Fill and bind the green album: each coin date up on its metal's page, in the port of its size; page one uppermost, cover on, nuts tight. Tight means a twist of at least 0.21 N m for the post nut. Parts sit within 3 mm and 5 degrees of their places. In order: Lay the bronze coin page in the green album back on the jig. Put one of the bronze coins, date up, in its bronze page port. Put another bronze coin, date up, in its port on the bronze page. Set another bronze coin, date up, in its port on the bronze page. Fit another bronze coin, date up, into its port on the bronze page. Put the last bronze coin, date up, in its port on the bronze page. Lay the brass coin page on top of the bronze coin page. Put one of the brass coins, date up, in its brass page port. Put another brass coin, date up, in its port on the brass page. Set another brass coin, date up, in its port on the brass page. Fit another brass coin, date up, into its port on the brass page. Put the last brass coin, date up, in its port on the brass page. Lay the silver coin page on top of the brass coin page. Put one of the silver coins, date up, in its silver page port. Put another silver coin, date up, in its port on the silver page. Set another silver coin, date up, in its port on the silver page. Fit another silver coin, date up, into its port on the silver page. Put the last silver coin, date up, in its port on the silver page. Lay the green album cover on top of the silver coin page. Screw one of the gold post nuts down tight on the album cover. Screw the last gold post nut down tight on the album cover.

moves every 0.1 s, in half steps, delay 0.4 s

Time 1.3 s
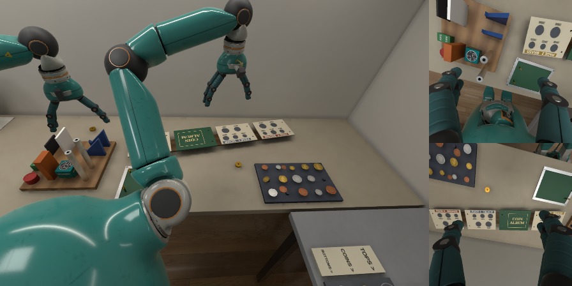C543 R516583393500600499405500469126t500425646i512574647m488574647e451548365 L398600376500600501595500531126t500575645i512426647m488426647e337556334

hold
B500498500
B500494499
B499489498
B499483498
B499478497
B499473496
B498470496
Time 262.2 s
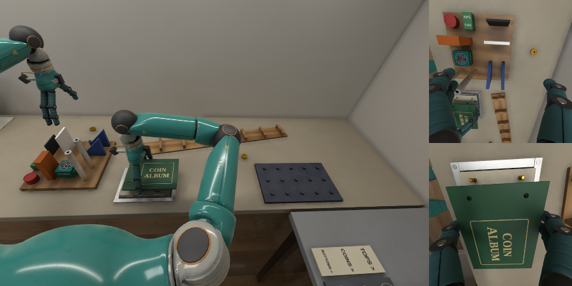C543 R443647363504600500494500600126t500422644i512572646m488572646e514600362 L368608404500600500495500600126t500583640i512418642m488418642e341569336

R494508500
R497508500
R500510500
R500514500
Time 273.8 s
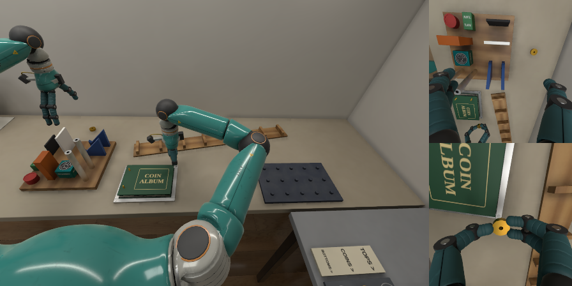C543 R464650383500600500473500596019t500481629i512516630m488517631e533600356 L368608404500600500495500600126t500583640i512418642m488418642e341569336

R439500484500492500500
R461502492
R478504496
R490502498
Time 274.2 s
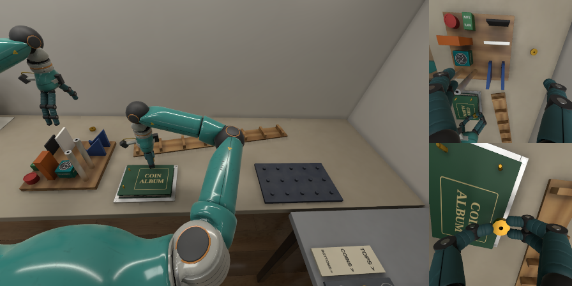C543 R443650378500600500461500592019t500481629i512516630m488517631e515601362 L368608404500600500495500600126t500583640i512418642m488418642e341569336

hold
hold
hold
hold
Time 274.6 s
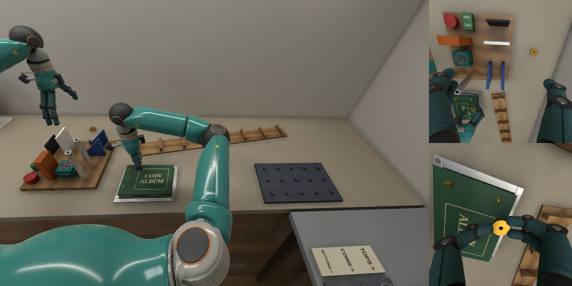C543 R433650376500600500458500591019t500481629i512516630m488517631e506601363 L368608404500600500495500600126t500583640i512418642m488418642e341569336

R489500494
R478500487
R470500484
R470502484
R477504486
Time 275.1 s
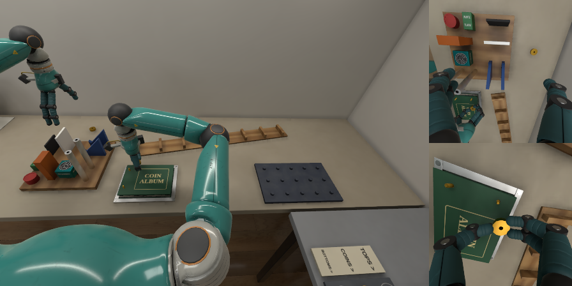C543 R433650376500600500458500591019t500481629i512516630m488517631e506601363 L368608404500600500495500600126t500583640i512418642m488418642e341569336

R484506490
hold
R499504498
hold
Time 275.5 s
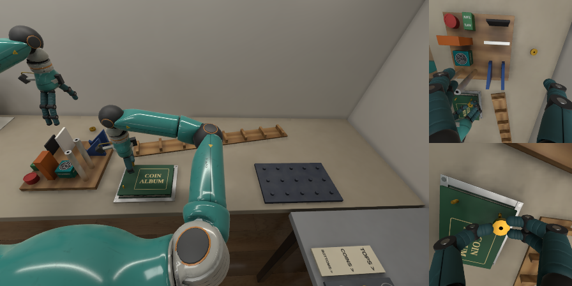C543 R427650372500600500458500591019t500481629i512516630m488517631e501601364 L367608404500600500495500600126t500583640i512418642m488418642e341569336

hold
hold
R500502500
R500504500
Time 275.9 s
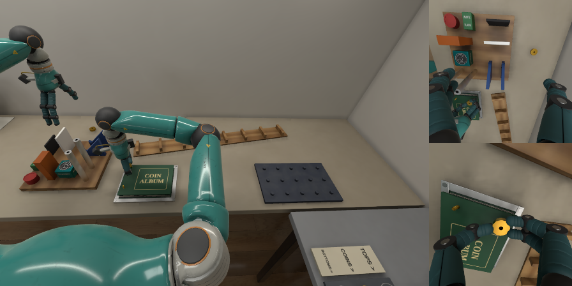C543 R425651371500600500458500591019t500481629i512516630m488517631e499602364 L368608404500600500495500600126t500583640i512418642m488418642e341569336

R500506500
R500506500
R500506500
R500504500
R500504500
